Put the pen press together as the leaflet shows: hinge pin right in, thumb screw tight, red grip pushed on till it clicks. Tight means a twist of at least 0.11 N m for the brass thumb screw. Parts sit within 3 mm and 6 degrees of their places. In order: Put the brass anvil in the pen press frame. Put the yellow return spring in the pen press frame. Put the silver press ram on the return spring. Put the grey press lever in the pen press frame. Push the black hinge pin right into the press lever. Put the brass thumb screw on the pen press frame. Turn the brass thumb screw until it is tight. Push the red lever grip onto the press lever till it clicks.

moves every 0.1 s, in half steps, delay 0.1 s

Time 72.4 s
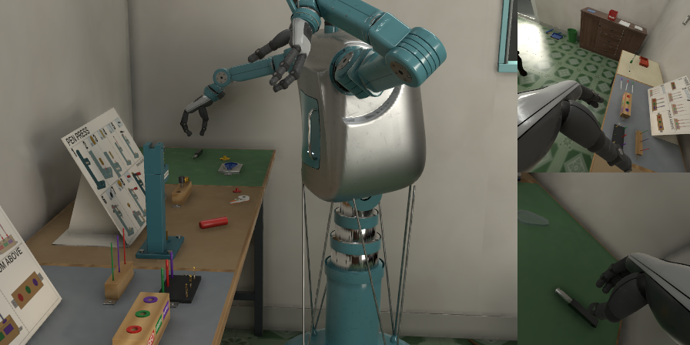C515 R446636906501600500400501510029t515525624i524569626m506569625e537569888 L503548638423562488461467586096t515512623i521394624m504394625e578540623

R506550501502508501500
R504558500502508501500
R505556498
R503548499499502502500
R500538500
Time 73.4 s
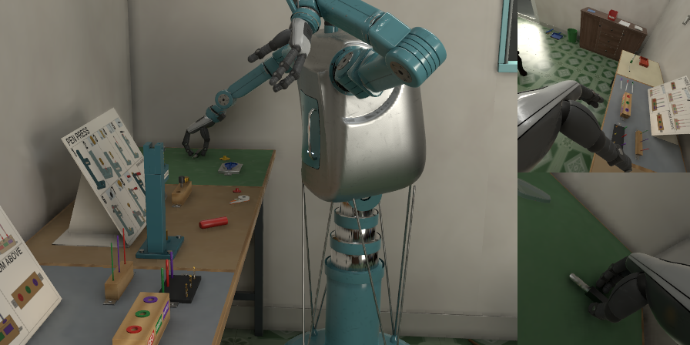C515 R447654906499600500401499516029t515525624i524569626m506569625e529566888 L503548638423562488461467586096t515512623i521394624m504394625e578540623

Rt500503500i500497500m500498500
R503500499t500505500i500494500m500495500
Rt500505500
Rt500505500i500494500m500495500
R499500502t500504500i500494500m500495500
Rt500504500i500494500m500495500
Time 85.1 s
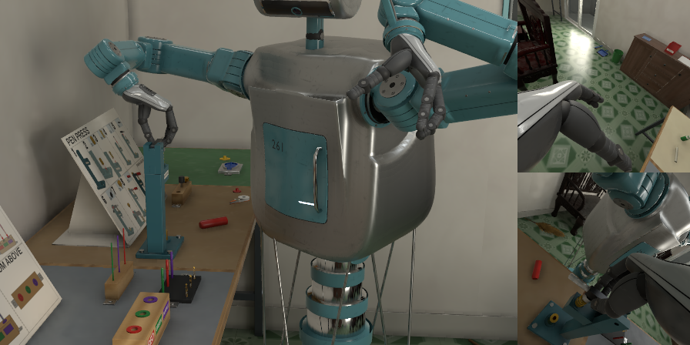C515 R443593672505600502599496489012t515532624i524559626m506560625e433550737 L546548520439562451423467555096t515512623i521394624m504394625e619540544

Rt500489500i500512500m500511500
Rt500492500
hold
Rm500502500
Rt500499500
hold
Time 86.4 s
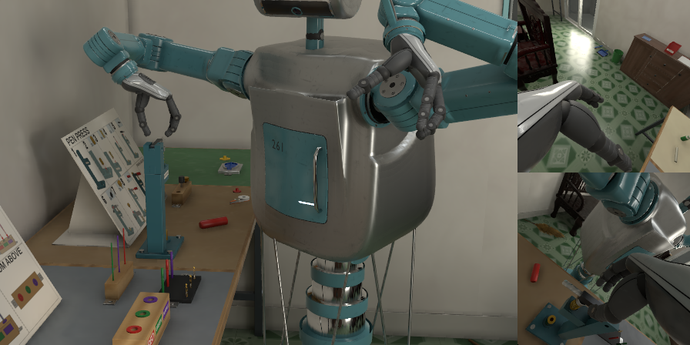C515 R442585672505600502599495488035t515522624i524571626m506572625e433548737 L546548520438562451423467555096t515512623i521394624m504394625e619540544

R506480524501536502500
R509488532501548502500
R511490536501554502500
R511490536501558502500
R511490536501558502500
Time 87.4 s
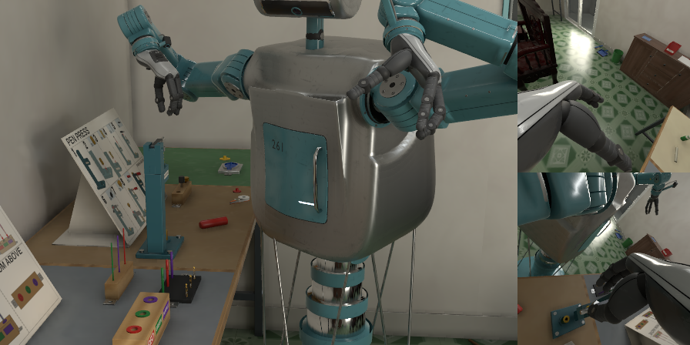C515 R447576687502600500555499416035t515522624i524571626m506572625e455571755 L546548520438562452423467555096t515512623i521394624m504394625e619540544

R508492538503558501500e546534513
R502498539503558501500e549532513
R493506545501558502500e554530510
R484512546501558502500e567520516
R475520550500558500500e585508521
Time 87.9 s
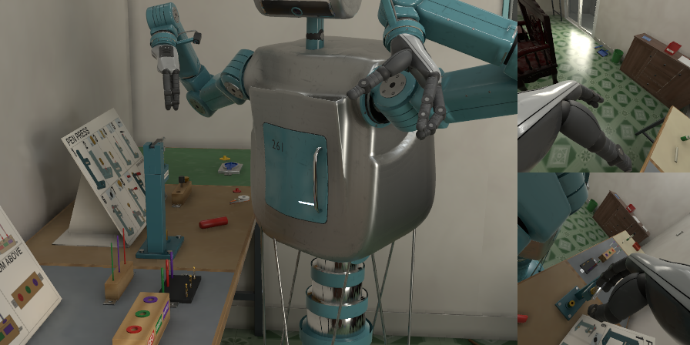C515 R448575697500600500505500400035t515522624i524571626m506572625e468581759 L546548520438562452423467555096t515512623i521394624m504394625e619540544

R466528555501558502500e584510515
R459534558501558502500
R453538556501558502500
R452540555500558500500
R452542555500560500500
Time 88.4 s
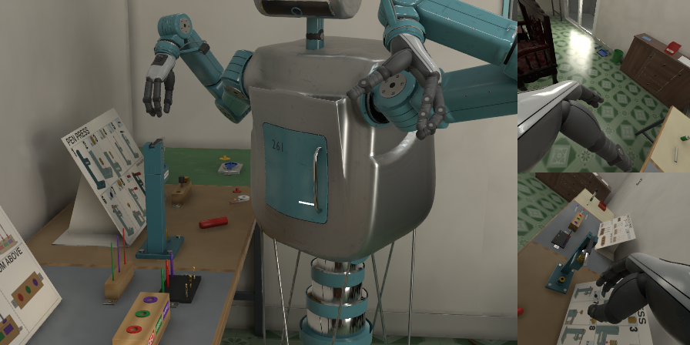C515 R439582712500600500454500411035t515522624i524571626m506572625e487586761 L546548520438562452423467555096t515512623i521394624m504394625e619540544

R450542556501560502500
R451542558501558502500
R452540555501554502500
R456536550501550502500
R464530540501540502500
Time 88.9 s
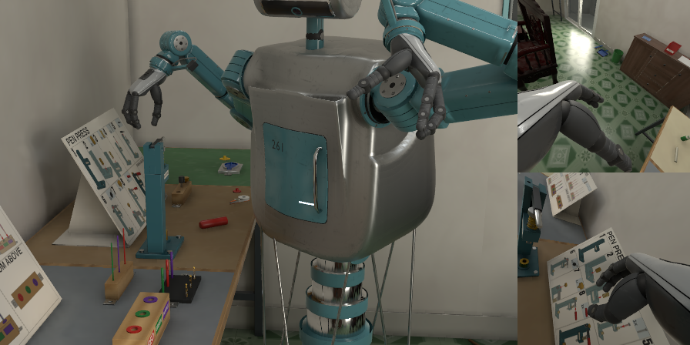C515 R428592725500600500418500443035t515522624i524571626m506572625e497590759 L546548520438562452423467555096t515512623i521394624m504394625e619540544

R474522529501530502500
R484514515501518502500e496512493
hold
hold
hold
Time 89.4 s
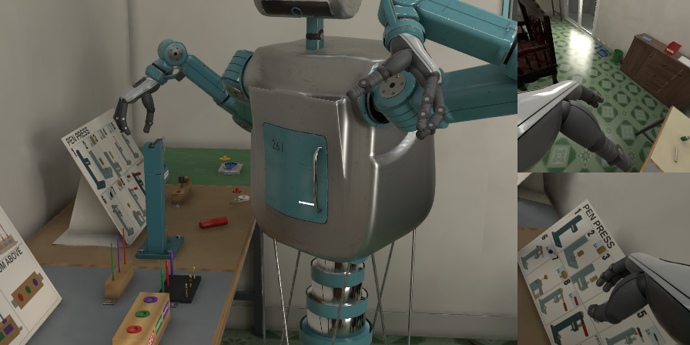C515 R421598733500600500405500468035t515522624i524571626m506572625e498592758 L546548520438562452423467555096t515512623i521394624m504394625e619540544

R500500500
hold
B498502498
B491510491
B482521481
R506496498500500500500 B474531472
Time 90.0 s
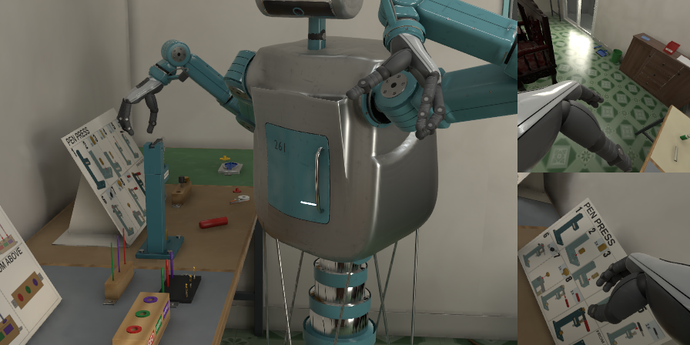C515 R425598735500600500405500469035t515522624i524571626m506572625e501593758 L546548519438562453424468557096t515512623i521394624m504394625e619540543

B468539465
B465545460
B463548458
B463547459
B466542462
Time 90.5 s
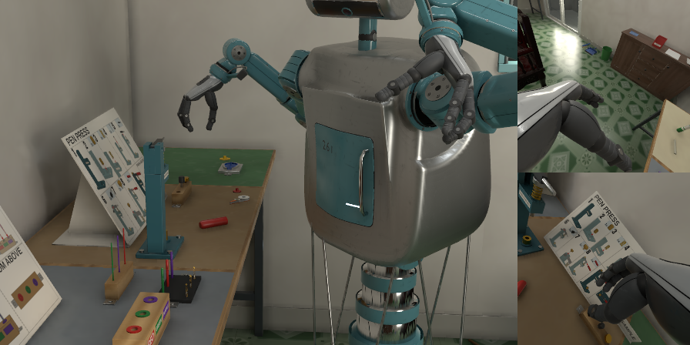C515 R461598743500600500402500482035t515522624i524571626m506572625e541592757 L555548514432562461432467566096t515512623i521394624m504394625e630539527

B471535468
R496502501 B478527476
B487517485
hold
hold
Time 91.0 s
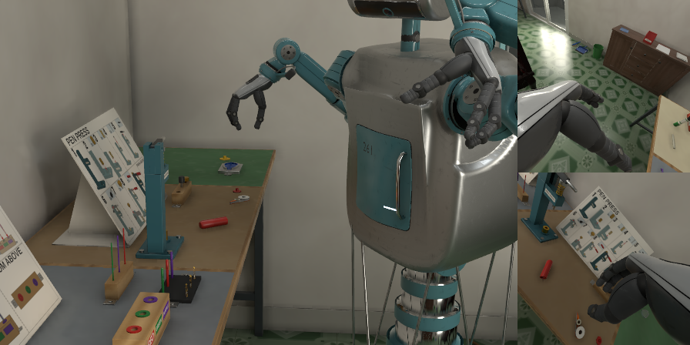C515 R494597746500600500400500493035t515522624i524571626m506572625e574592751 L562548508428562469440467573096t515512623i521394624m504394625e638540514

hold
hold
hold
hold
hold
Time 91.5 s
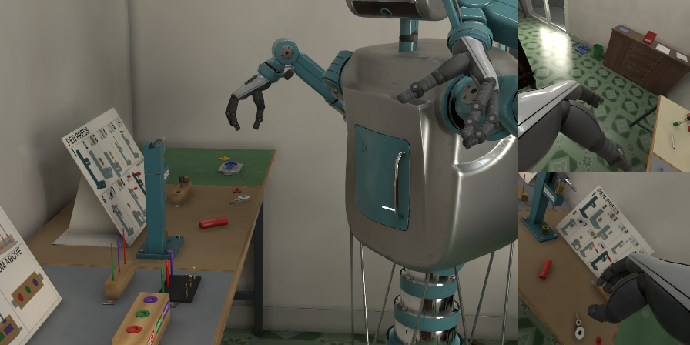C515 R493598746500600500400500492035t515522624i524571626m506572625e573592752 L561548508428562468440467573096t515512623i521394624m504394625e637540514

hold
R499500501500502500500
R489506506500508500500
R475514515500516500500
R459522524500528500500
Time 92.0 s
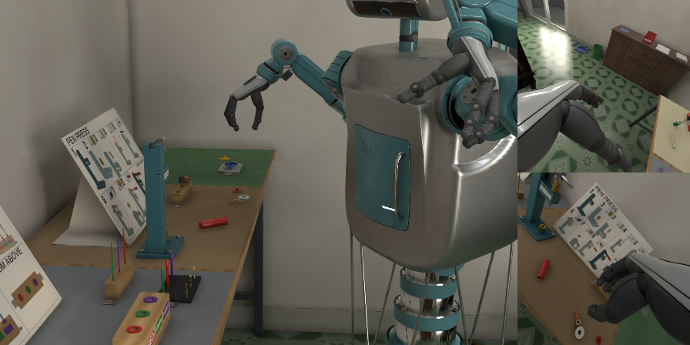C515 R491599747500600500400500496035t515522624i524571626m506572625e573592752 L561548508428562468440467573096t515512623i521394624m504394625e637540514

R446528532500538500500
R436534537500548500500
R431538542501554501500
R427538544501556501500
R427538544501556501500
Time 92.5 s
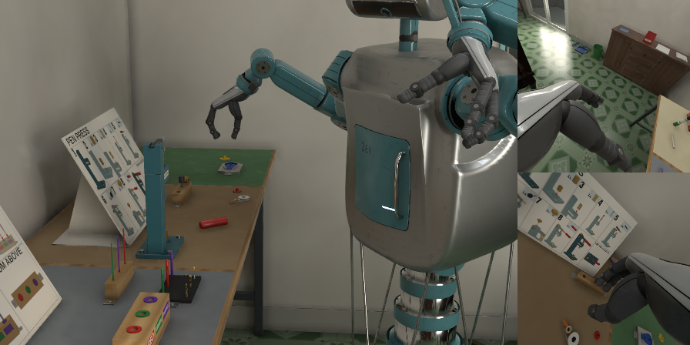C515 R476607757501600500406501534035t515522624i524571626m506572625e565591754 L561548508428562468440467573096t515512623i521394624m504394625e637540513

R427538544501556501500
R428538543501556501500
R427538541501556501500
R427540541501554501500
R434536540501548501500
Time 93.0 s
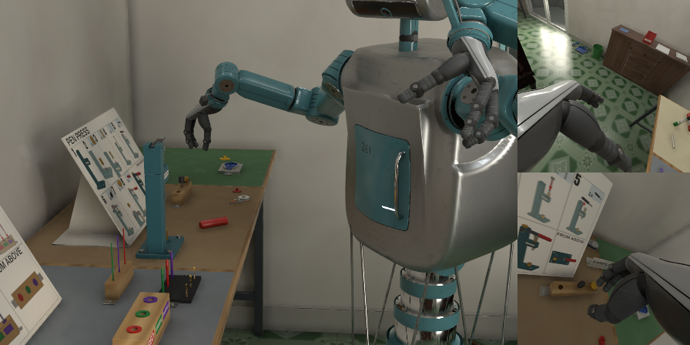C515 R457617767501600499434501575035t515522624i524571626m506572625e546587757 L561548508428562468440467573096t515512623i521394624m504394625e637540513

R443530535501542501500e432460500
R456522527501532501500
R470514518501522501500
R485506511500512503500
hold
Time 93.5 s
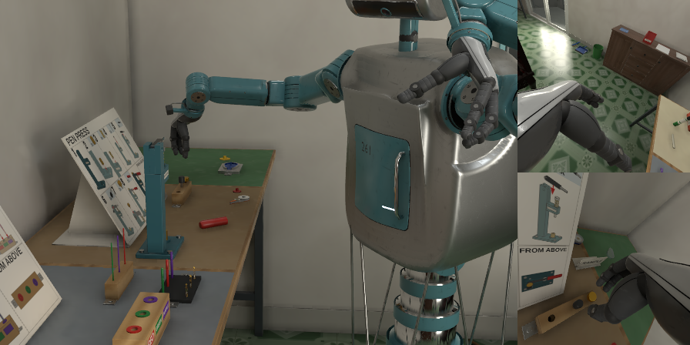C515 R446623775501600500459500591035t515522624i524571626m506572625e530578757 L561548508428562468440467573096t515512623i521394624m504394625e637540513

hold
hold
R500518500
R500536500
R500552500
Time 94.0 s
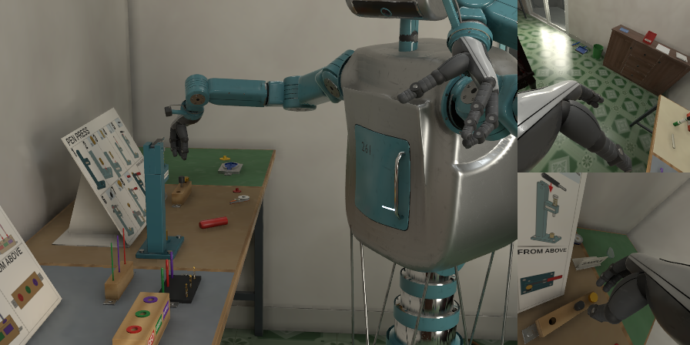C515 R445625775500600500459500591035t515522624i524571626m506572625e529578757 L561548508428562468440467573096t515512623i521394624m504394625e637540513

R500560500
R500558500
R500550500e496500499
R500538500e496500499
R500528500
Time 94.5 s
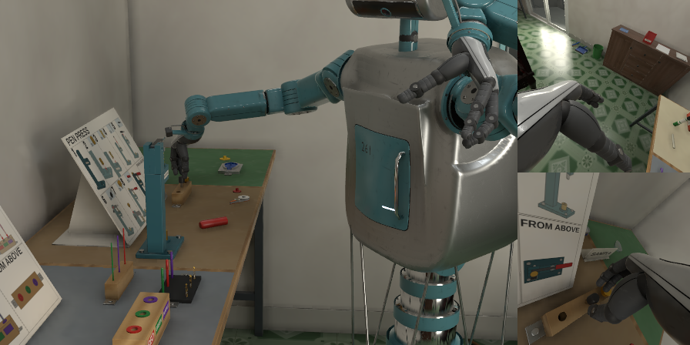C515 R445639775500600500459500591035t515522624i524571626m506572625e529580756 L561548508428562468440467573096t515512623i521394624m504394625e637540513

R500516500
R500506500
R500502500501500499500
hold
hold
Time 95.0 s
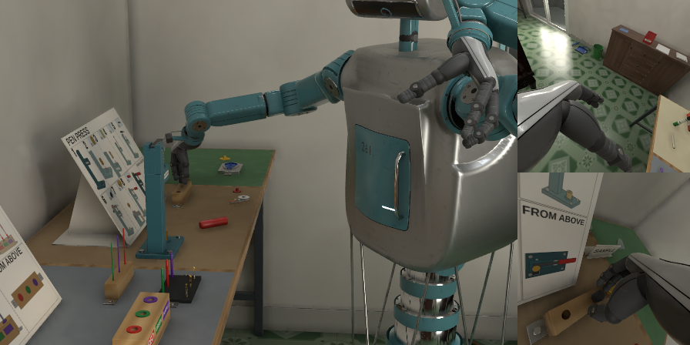C515 R445642775500600500459500591035t515522624i524571626m506572625e528581755 L561548508428562468440467573096t515512623i521394624m504394625e637540514

hold
hold
hold
R499500499
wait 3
Rt500505500i499493499m500495500
R500498500500500503500
Rt500505500i500493500m500495500
R501500499500500500500t500504500i500495500m500495500
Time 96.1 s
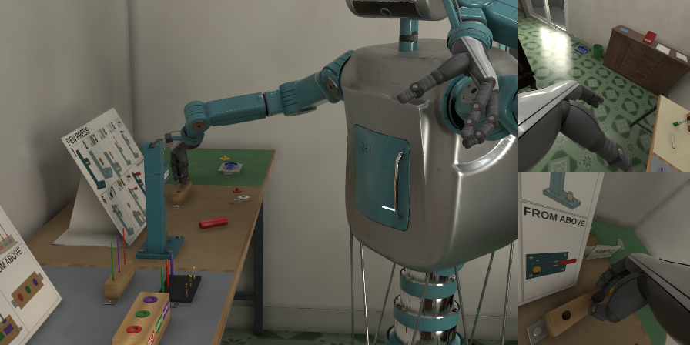C515 R445642775500600500459500591027t515525624i524566625m506568625e528581755 L561548508428562468440467573096t515512623i521394624m504394625e637540514

R500500500t500504500i500495500m500495500
Rt500504500i500494500m500495500
Rt500504500i500495500m500495500
Rt500504500i500495500m500495500
Rt500502500i500496500m500495500
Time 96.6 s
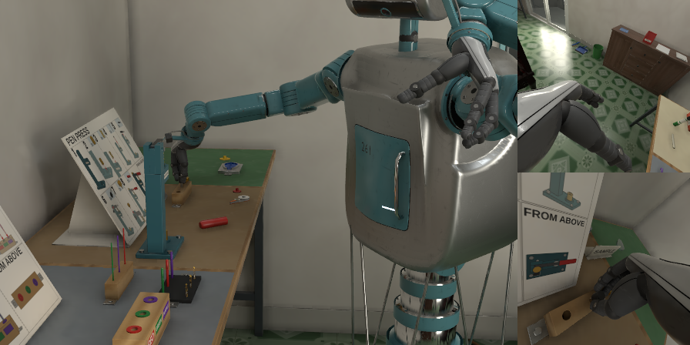C515 R445642775500600500459500591014t515531624i524559626m506561625e528581755 L561548508428562468440467573096t515512623i521394624m504394625e637540514

Rt500499500i500499500m500495500
Rt501508498i499496499m500498499
Rt501517495i498493497m499496497
hold
R500492500m500494497
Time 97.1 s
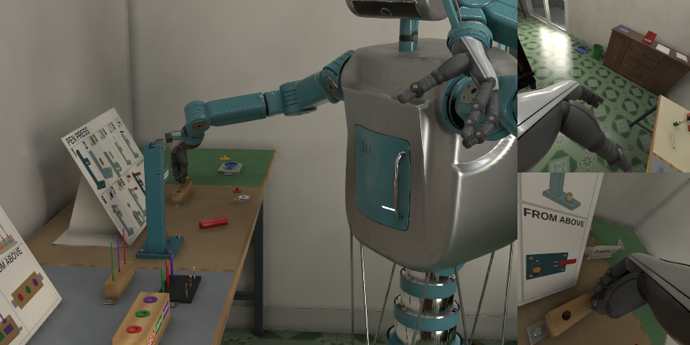C515 R445642775500600500459500591011t515532624i524557626m506558625e528581755 L561548508428562468440467573096t515512623i521394624m504394625e637540514

R500480500i499492497m500493497
R500468500t502514496m500492497
R500464500t502515495i498491497
R501458499
R503452497500498500500t501516495
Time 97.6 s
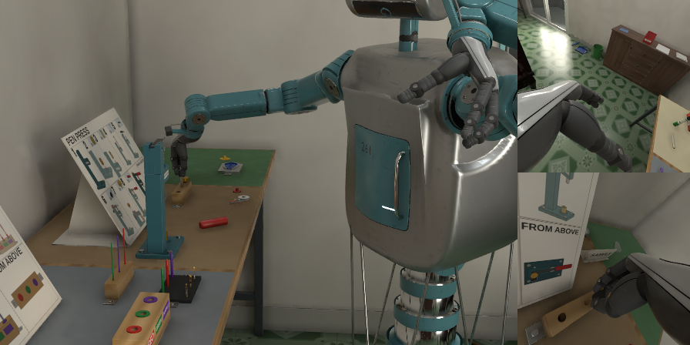C515 R445636775500600500459499591009t515533624i525556625m506558625e529580756 L561548508428562468440467573096t515512623i521394624m504394625e637540514

R504456484504494504500m500491496
R510472466509490511500
R516486444514482521500t502517494i498491496
R524492424520476529500t502519493i498490496m499490495e567538501
R527494411523470534500e575536498
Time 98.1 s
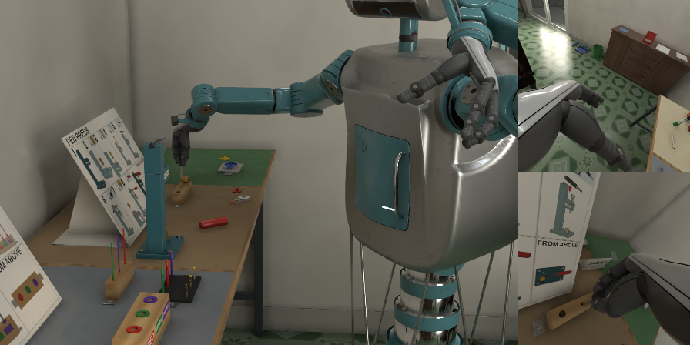C515 R447628768491599506453491588009t515533624i524556625m507558625e535584757 L561548508428562468440467573096t515512623i521394624m504394625e637540514

R531496404524466539500e576534494
R531496401526466540500e572532490
R530498403526466540500e565532486
R529498404526464540500e563532482
R529500404526464540500e556532478
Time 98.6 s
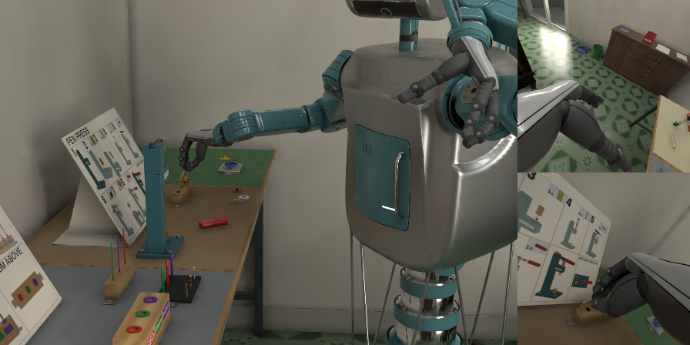C515 R453625745455587520440454566008t515534624i525555625m506558625e554592755 L561548508428562468439467573096t515512623i521394624m504394625e637540514

R529500404526464540500e551534474
R529500404526464540500e546534471
R528500401526464540500e537532472
R530498400526464540500e524528474
R531492395524466539500e512528475
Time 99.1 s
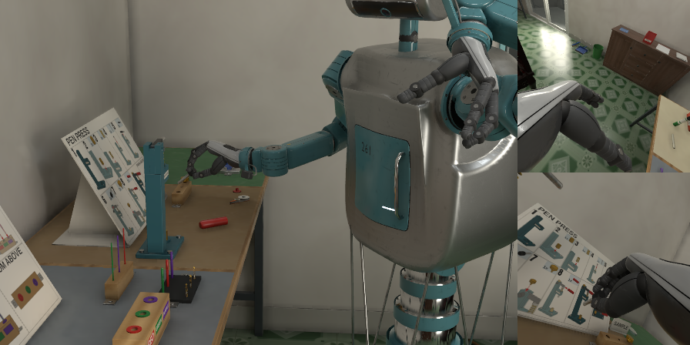C515 R459623723425563520445424536008t515534624i525555625m506558625e566601748 L561548508428562468440467573096t515512623i521394624m504394625e637540514

R531482395520470537500e501526479
R530470397517474535500e491526481
R531460401514480532500e486526479
R527452403512484528500e483532474
R519448403512488528500
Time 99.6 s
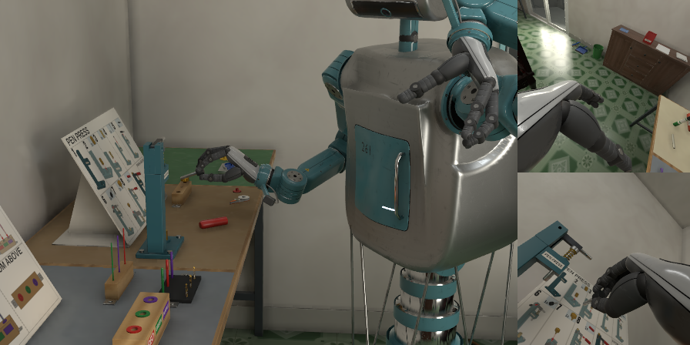C515 R467615693405529506471404507008t515534624i525555625m506558625e567608742 L561548508428562468440467573096t515512623i521394624m504394625e637540514

R507448403515494525500
R496446401517498523500
R488450404519502520500
R479456413520506516500
R477466430518508513500
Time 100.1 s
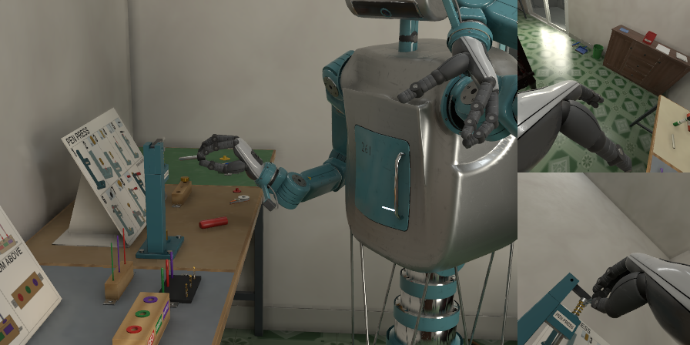C515 R468600668400507505492401493008t515534624i525555625m506558625e560621728 L561548508428562468440467573096t515512623i521394624m504394625e637540514

R481476450513506509500
R487486469509502505500
R494496486504500501500
R498500496
hold
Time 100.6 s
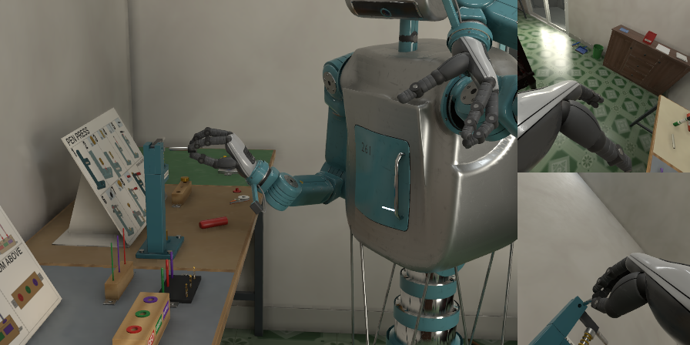C515 R465594657401499510499401483008t515534624i525555625m506558625e554627717 L561548508428562468440467573096t515512623i521394624m504394625e637540514

hold
R487500502500498500500
R478500504
R476500502
R480502501
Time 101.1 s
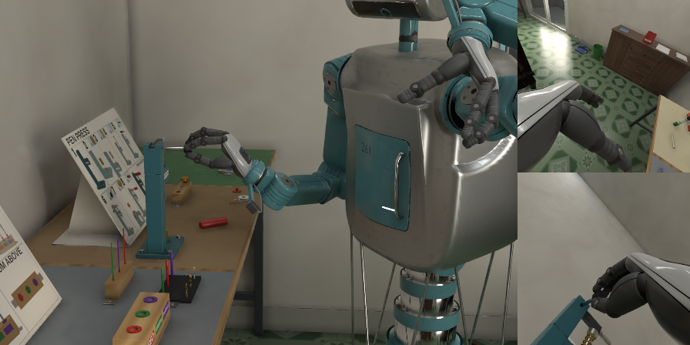C515 R462594657400499510499401483008t515534624i525555625m506558625e552627717 L561548508428562468440467573096t515512623i521394624m504394625e637540514

R485500502
R487500502
R492500500
hold
hold
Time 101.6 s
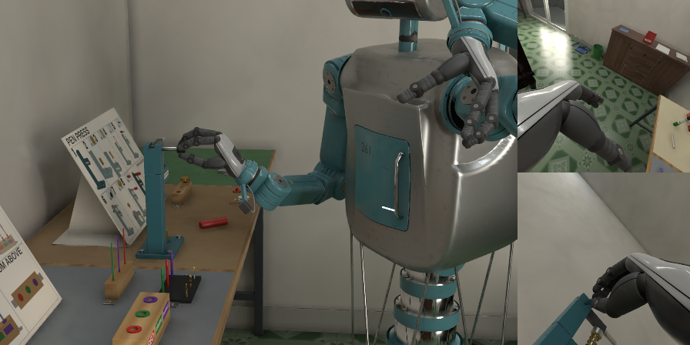C515 R458594657400499509499401483008t515534624i525555625m506558625e550627717 L561548508428562468440467573096t515512623i521394624m504394625e637540514

hold
R493500502
R487500502
R482500502
R480500501
R479500502t503518494i497490496m499489495
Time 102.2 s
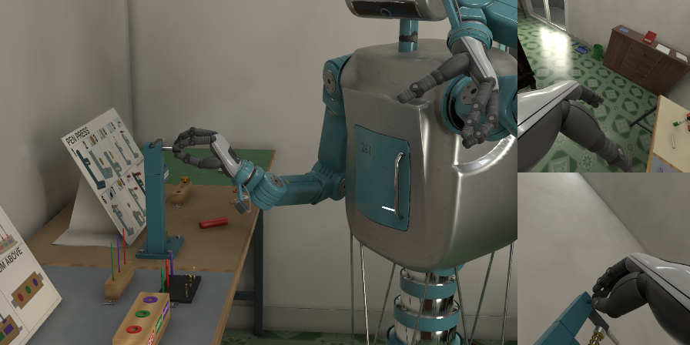C515 R456594658400499510499401483008t515534624i525555625m506558625e548627716 L561548508428562468440467573096t515512623i521394624m504394625e637540514

R479500502
R479500502
R479500502
R483500501
R489500500
